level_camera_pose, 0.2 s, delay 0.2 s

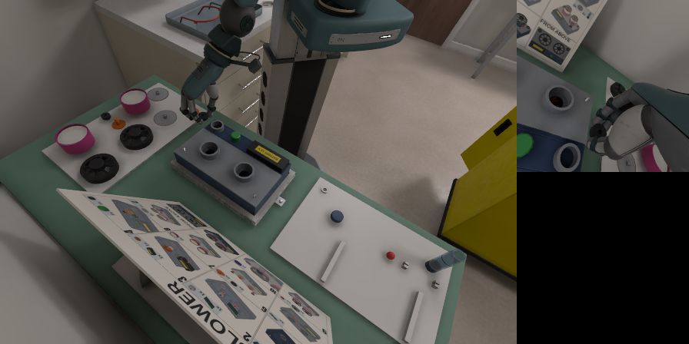R -114 444 488, 0 100 1, -82 0 -57, 17, tips 15 30 125, 25 61 126, 6 64 125. Base. Camera 563, 5 81 58, 100 -6 0
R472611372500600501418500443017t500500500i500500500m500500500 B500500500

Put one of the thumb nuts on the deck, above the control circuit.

R487611350500600501433501425002t503515496i498492497m499494498
